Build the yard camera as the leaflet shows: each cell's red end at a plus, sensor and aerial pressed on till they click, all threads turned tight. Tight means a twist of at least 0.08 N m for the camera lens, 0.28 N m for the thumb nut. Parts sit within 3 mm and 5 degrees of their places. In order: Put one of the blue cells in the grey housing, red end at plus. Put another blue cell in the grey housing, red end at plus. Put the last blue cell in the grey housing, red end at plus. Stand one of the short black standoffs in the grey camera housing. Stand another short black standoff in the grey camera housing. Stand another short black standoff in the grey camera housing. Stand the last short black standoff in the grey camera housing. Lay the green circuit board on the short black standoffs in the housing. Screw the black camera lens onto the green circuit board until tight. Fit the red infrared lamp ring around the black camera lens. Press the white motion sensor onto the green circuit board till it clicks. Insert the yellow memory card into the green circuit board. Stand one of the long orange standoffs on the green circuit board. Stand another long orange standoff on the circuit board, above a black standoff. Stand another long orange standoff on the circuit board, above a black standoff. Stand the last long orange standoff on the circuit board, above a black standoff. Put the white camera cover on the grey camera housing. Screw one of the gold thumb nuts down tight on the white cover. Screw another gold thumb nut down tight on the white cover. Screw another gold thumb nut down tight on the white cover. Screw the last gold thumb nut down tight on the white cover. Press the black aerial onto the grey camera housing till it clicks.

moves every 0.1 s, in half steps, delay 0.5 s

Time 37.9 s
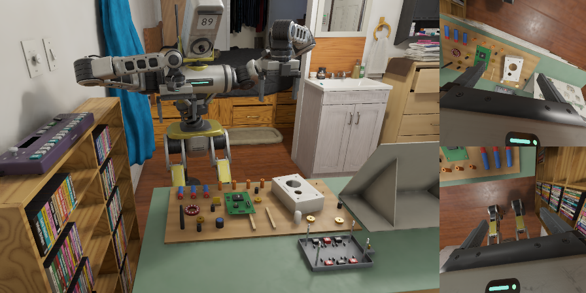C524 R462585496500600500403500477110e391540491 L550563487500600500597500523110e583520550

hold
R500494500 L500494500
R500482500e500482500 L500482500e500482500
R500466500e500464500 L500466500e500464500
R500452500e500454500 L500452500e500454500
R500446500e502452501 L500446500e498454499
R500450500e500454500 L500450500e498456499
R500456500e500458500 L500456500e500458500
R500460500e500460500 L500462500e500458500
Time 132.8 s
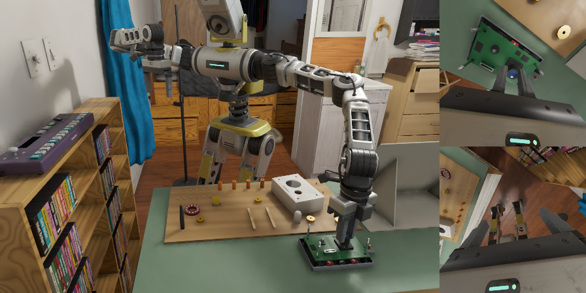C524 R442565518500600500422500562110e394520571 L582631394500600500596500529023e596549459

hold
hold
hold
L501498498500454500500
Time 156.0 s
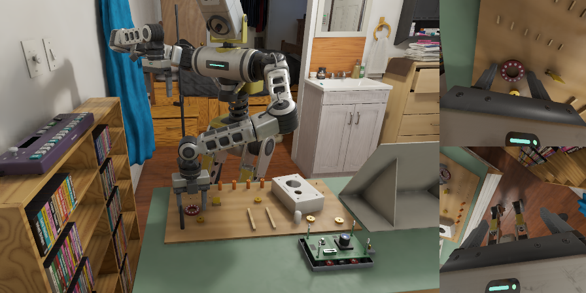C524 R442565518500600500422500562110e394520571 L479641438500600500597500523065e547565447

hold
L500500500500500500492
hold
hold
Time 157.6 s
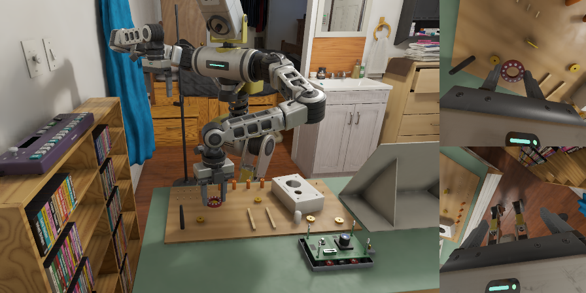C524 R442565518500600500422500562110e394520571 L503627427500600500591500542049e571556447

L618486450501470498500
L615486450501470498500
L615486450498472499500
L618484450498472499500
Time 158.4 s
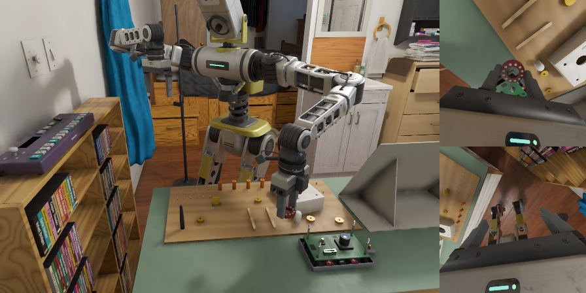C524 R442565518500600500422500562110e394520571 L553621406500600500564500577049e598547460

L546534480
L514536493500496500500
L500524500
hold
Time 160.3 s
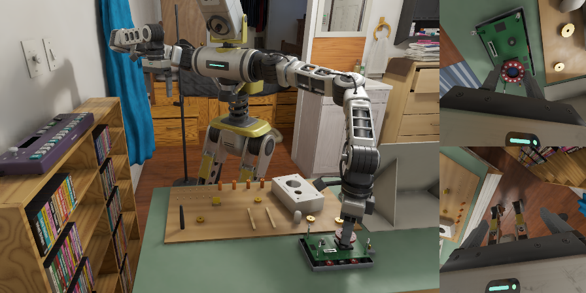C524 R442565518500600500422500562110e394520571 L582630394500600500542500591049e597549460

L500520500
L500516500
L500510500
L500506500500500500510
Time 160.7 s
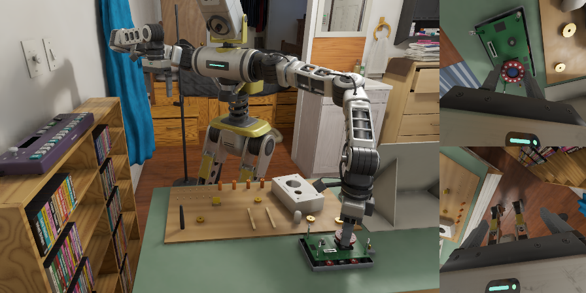C524 R442565518500600500422500562110e394520571 L583630394500600500542500591049e597549459

L500502500500500500508
hold
hold
hold
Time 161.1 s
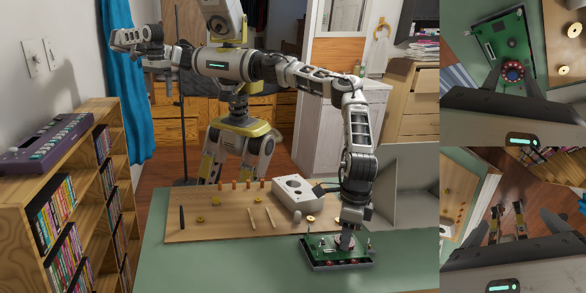C524 R442565518500600500422500562110e394520571 L583634394500600500542500591049e596550459

hold
L500484500
L498466503500496500497
L484450521500478500500
L469448542500456500494
L457464560500434500500
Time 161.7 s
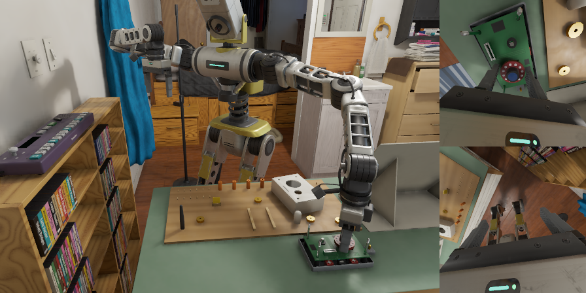C524 R442565518500600500422500562110e394520571 L583634394500600500542500591057e595550459

L449488572500422500495
L444502576500416500500
L444506576502414501495
L446508572502418501500
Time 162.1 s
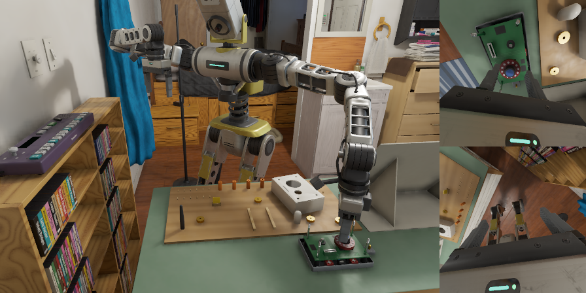C524 R442565518500600500422500562110e394520571 L579625398500600500527500596048e601546463

L451512566502426501500
L464518548502446501500
L480522528500468500500
L492514512500486500500
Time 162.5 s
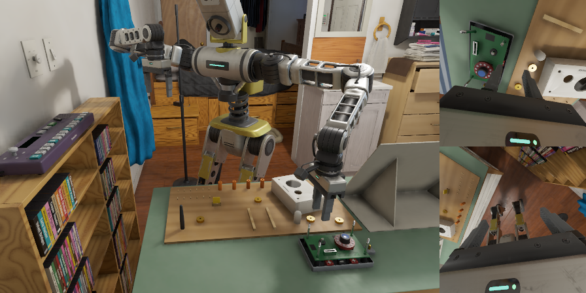C524 R442565518500600500422500562110e394520571 L568624414500600500468501595038e607542469

L497506505
hold
hold
hold
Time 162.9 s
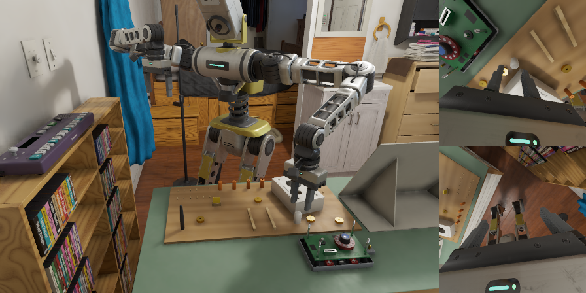C524 R442565518500600500422500562110e394520571 L560627424500600500433500574038e608542469

L501510498
L500522496
L500532496
L501536498
L502534501
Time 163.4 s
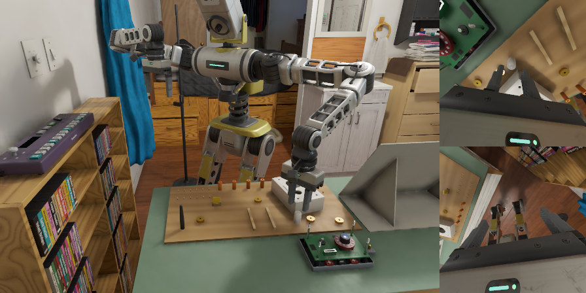C524 R442565518500600500422500562110e394520571 L560628425500600500432500573038e607542469

L501524498
L498514499
hold
L502502501
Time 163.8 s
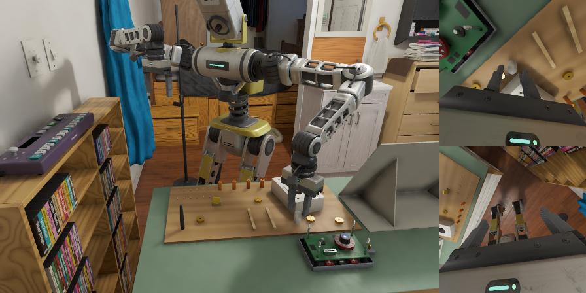C524 R442565518500600500422500562110e394520571 L560634424500600500432500573038e606544467

hold
L500500500500500500462
hold
hold
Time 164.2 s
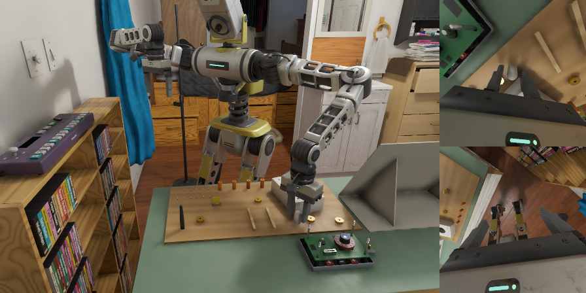C524 R442565518500600500422500562110e394520571 L560638424500600500432500573038e605545466

hold
hold
hold
L500484500
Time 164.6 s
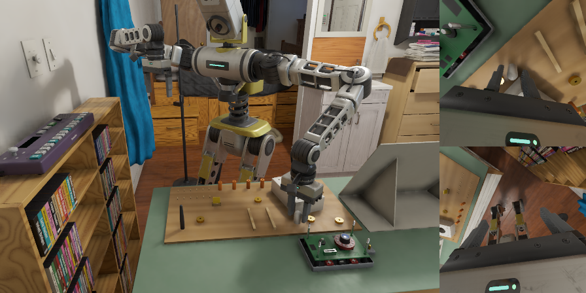C524 R442565518500600500422500562110e394520571 L560638424500600500432500573020e605545466

L502466497
L505442484500498500500
L512428467500496500500
L522440436500492500500
L531464408500488500500
L532490399500488500500
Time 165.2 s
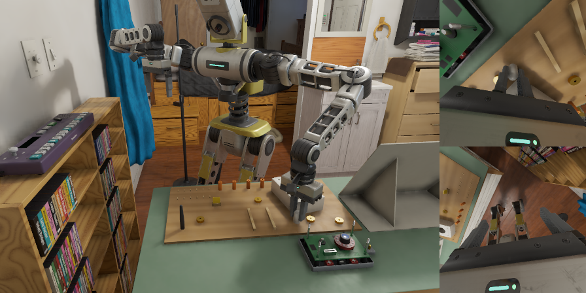C524 R442565518500600500422500562110e394520571 L560635424500600500432500573019e606544467

L532504406500488500500
L523514434e463516469
L513518461498496499500e472510477
L504514483e486502489
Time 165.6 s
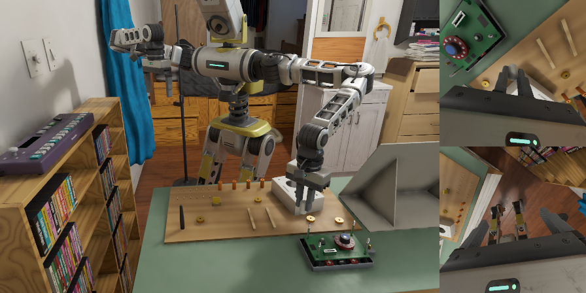C524 R442565518500600500422500562110e394520571 L563623414500600500429500570019e605544466

hold
L500500500
hold
hold
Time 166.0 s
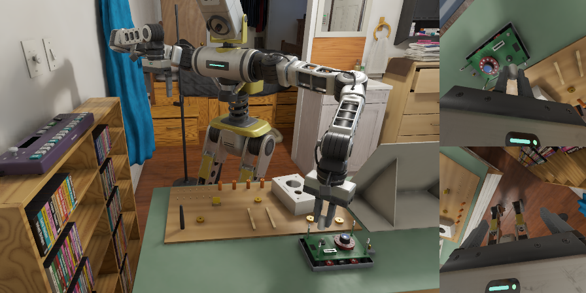C524 R442565518500600500422500562110e394520571 L569624397499600501424499565019e597547459

hold
hold
L502514501
L502526501501500498500
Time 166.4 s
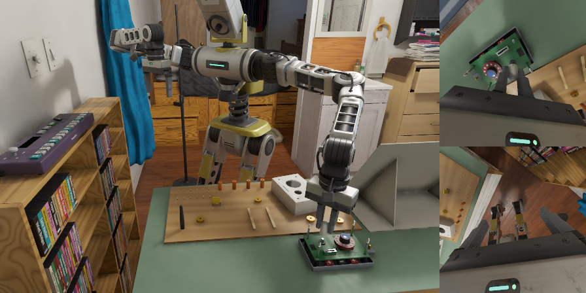C524 R442565518500600500422500562110e394520571 L569625396500600500424500564019e596547459

L500528500
L500522500
L500514500
hold
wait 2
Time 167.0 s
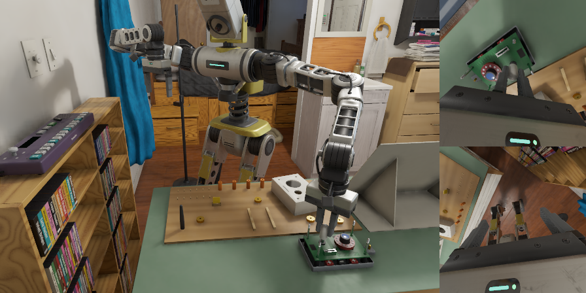C524 R442565518500600500422500562110e394520571 L569629396500600501424500564019e595549458

L500506500
L500514500
L500516500
L502520501
L502524501
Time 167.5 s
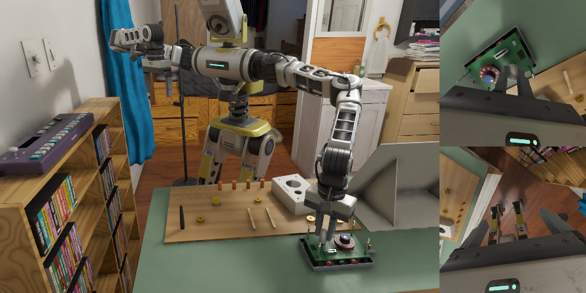C524 R442565518500600500422500562110e394520571 L569631396500600500424500564019e595549458

L502526501
hold
L502524501
L502516501
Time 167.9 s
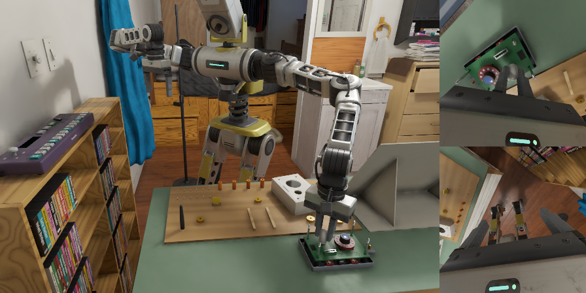C524 R442565519500600500422500562110e394520571 L569632396500600500423500564019e594550458

L502508501
L502502501
L502496501
L502494501
hold
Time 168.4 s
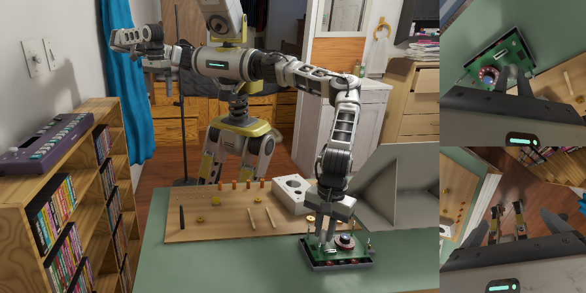C524 R442565519500600500422500562110e394520571 L569632396500600500423500564019e594550458

hold
hold
L500502500
L500504500501500498510
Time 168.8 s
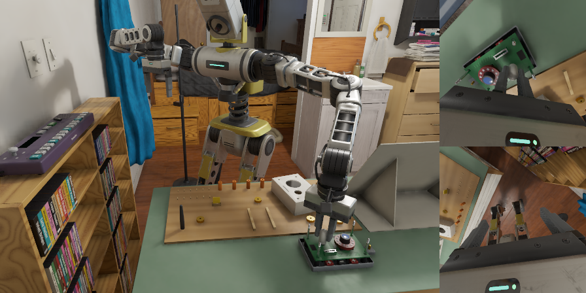C524 R442565518500600500422500562110e394520571 L569631396500600500424500564019e595549458

L500504500501500498509
L500502500
hold
hold
hold
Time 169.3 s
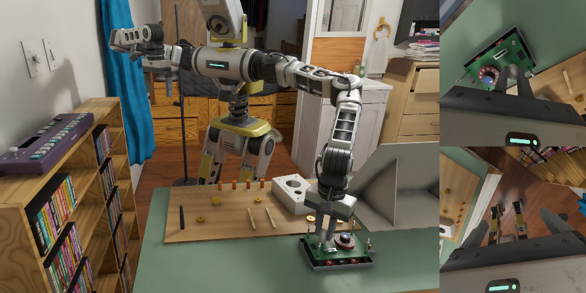C524 R442565518500600500422500562110e394520571 L569631396500600501423500564025e594550458

hold
L500482500
L497462501
L490434505499502502500
L478420516500506500497
L446440539500516500500
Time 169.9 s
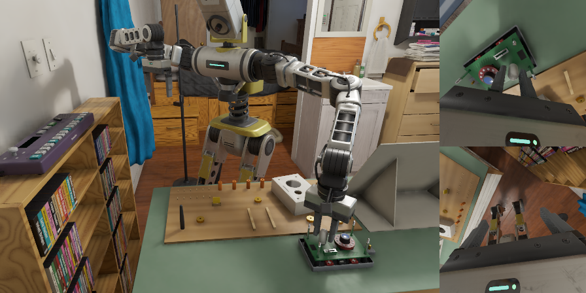C524 R442565518500600500422500562110e394520571 L570632396501600501423500564028e594550458

L416476560500526500500
L400502571500532500500
L395514575502532501500
L394518577502532501500
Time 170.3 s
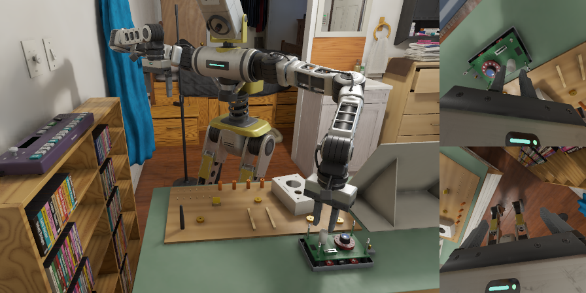C524 R442565518500600500422500562110e394520571 L567619398500600500425500566025e598546460

L394518577500532500497
L395518575500534500500e459512471
L395518575502534501500
L394516572502532501500
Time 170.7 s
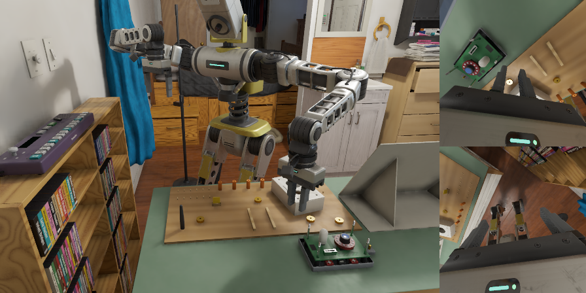C524 R442565518500600500422500562110e394520571 L547617412500600500441500580025e598546460

L395518575502532501500
L401520572500530500500
L411524564500526500497
L436526547499520502497
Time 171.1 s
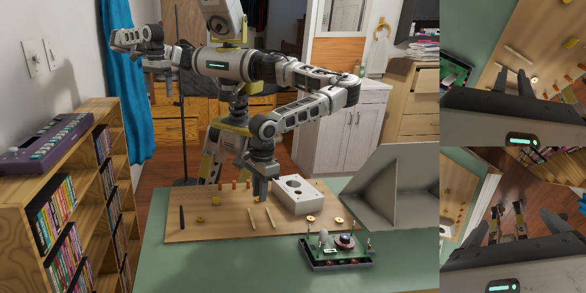C524 R442565518500600500422500562110e394520571 L524621428500600500462500593022e589549454

L464524527501512503500
L486514510
L496506502
L498500499500500500500
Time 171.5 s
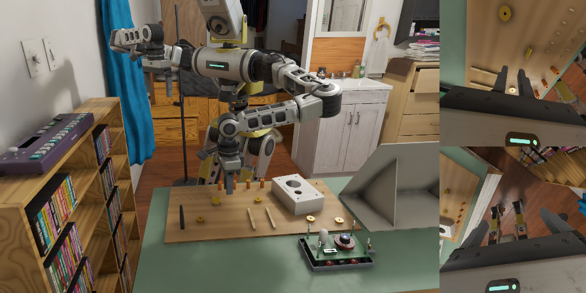C524 R442565518500600500422500562110e394520571 L503625443501600500483500599019e573555448

hold
hold
hold
L499516497
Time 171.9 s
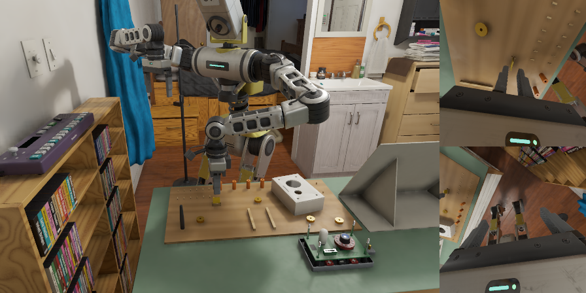C524 R442565518500600500422500562110e394520571 L498629446500600500489500599019e569557447

L498530496500502500500
L499534497
L500530500
L500520500
L500508500
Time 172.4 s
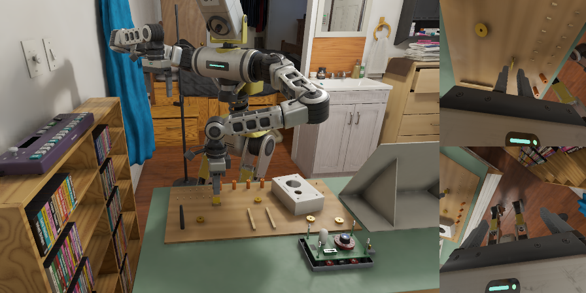C524 R442565518500600500422500562110e394520571 L498629446500600500489500599019e568558447

L500502500
L500502500500500500481
hold
L500500500
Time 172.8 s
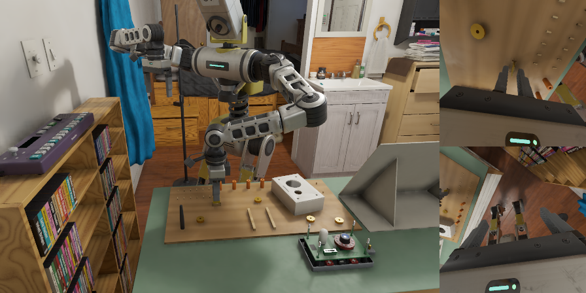C524 R442565518500600500422500562110e394520571 L498636446500600500490500599019e567560448

hold
hold
hold
L500482500
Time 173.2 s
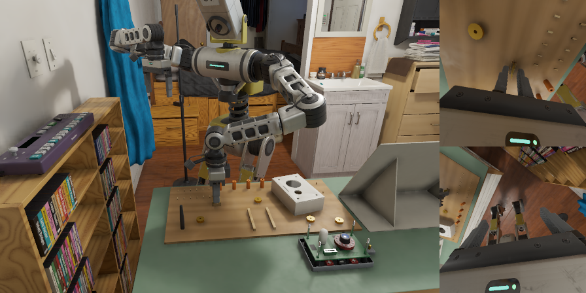C524 R442565518500600500422500562110e394520571 L498636446500600500490500599001e567561448

L504464498
L520444484
L542434465
L567448443
L586470429
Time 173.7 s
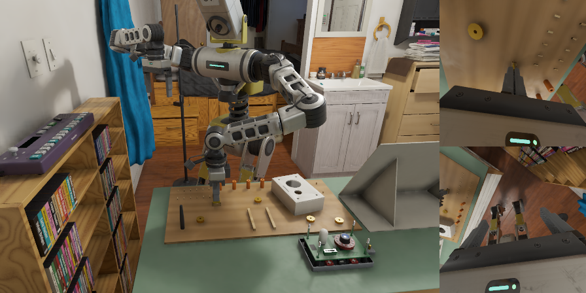C524 R442565518500600500422500562110e394520571 L498635446500600500490500599001e567560447

L596482421
L597486420e559472526
L597488420
L598488418498502499500
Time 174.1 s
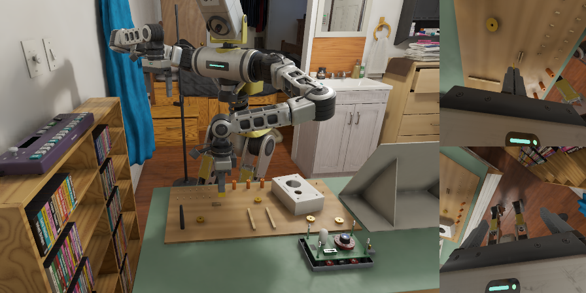C524 R442565518500600500422500562110e394520571 L506623439500600500490500599001e577554449

L598490418
L597488420
L597488420
L598490418
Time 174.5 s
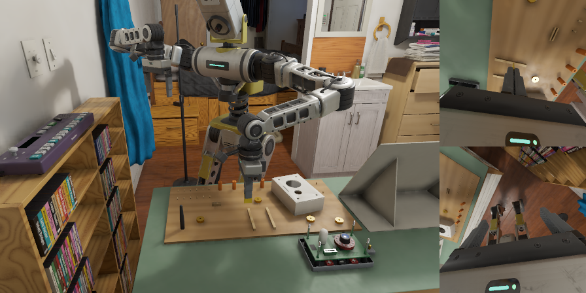C524 R442565518500600500422500562110e394520571 L527619422499600500490500599001e590548454

L597490420
L591496425
L573518438
L553540455500502500500
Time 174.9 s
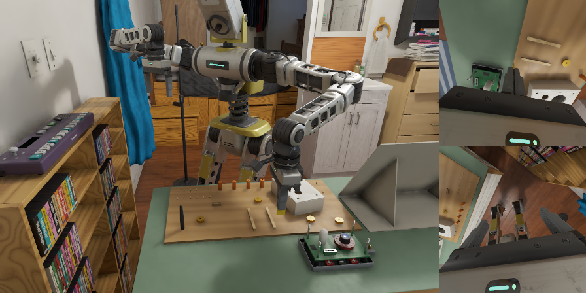C524 R442565518500600500422500562110e394520571 L548617404500600500491500600001e595547458

L527548477
L507542493
L498524499
L498508499498500499500
